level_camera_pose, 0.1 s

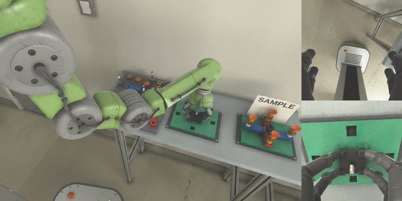R 205 676 531, 1 100 1, -94 1 34, 44, tips 18 -30 146, 18 30 146, -18 30 146, -18 -30 146. L -431 552 646, 0 100 0, 100 0 2, 126, tips 18 74 147, 18 -74 147, -18 -74 147, -18 74 147. Base. Camera 721, 0 74 67, 100 0 0
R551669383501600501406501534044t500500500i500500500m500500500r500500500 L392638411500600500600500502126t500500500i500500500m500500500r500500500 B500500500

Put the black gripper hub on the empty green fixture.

R551669383501600501406501534029t500523492i500468488m500468488r500532488
